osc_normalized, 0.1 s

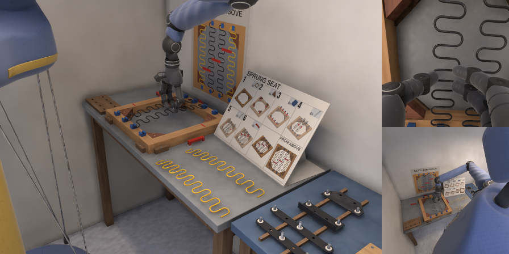R 598 -294 92, 1 2 -100, 36 93 2, 23, tips 0 -23 177, 15 22 177, -15 22 178. Base. Camera -541 -1128 696, 75 49 -45, 55 -84 0

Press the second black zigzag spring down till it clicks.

[0.007, -0.002, 0.005, 0.000, 0.000, 0.000, 0.70, 0.000, 0.000, 0.000, 0.000, 0.000, 0.000, 0.000, 0.000, 0.000, 0.000, 0.000, 0.000]
